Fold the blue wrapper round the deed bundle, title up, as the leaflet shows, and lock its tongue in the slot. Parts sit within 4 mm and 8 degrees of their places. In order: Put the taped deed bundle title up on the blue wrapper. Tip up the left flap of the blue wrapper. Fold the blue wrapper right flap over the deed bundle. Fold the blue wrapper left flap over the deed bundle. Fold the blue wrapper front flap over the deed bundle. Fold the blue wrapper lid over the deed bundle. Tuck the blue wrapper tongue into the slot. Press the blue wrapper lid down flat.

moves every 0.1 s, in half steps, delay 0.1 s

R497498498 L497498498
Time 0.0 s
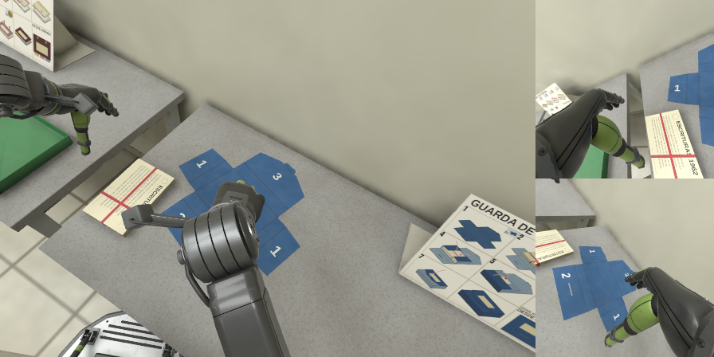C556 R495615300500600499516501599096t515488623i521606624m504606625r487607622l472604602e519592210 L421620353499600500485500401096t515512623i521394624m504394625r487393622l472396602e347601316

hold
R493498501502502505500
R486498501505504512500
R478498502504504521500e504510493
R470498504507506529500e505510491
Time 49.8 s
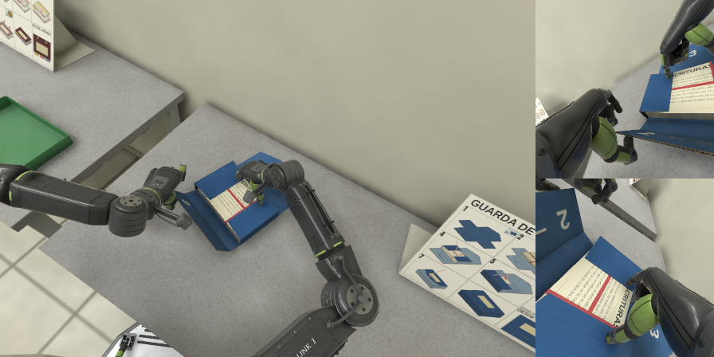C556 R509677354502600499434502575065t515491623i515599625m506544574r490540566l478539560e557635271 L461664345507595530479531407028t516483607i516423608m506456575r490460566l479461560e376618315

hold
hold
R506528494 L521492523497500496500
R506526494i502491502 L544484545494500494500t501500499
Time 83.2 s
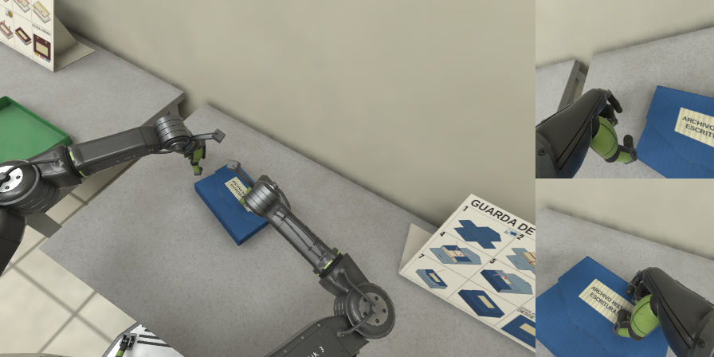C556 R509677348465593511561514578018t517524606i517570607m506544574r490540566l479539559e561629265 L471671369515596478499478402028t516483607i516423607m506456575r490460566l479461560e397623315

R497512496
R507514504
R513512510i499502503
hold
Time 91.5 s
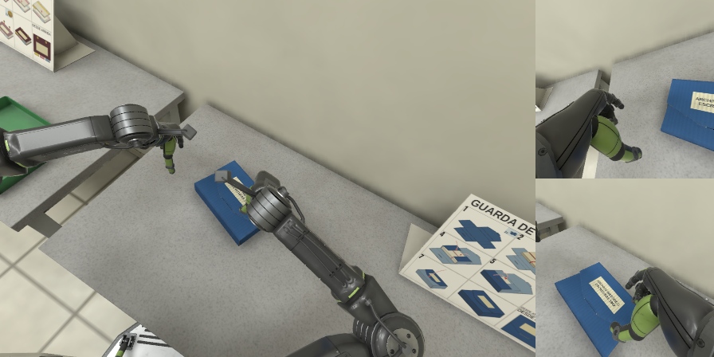C556 R508651334474596511541501591045t515506621i515588622m506544574r490540566l479539559e565621254 L455652362509599489494490401055t515501624i515406625m506456575r490460566l479461560e378611314

done
